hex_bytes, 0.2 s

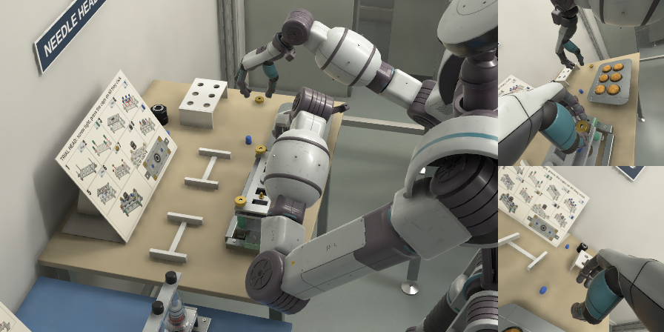R -3 1204 1806, 0 100 2, -97 0 23, 44, tips 21 26 153, 33 90 155, 9 91 155. L 87 1210 1517, -1 100 -1, 51 0 -86, 23, tips 21 -35 153, 33 -80 155, 8 -78 153. Base. Camera 1349, -2 64 77, 100 3 0

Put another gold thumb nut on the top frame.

5EA8648997F7811640A0E8008008008008008008008008007F3806726800800800C127FF8318007FD7C78018007C3800800800800
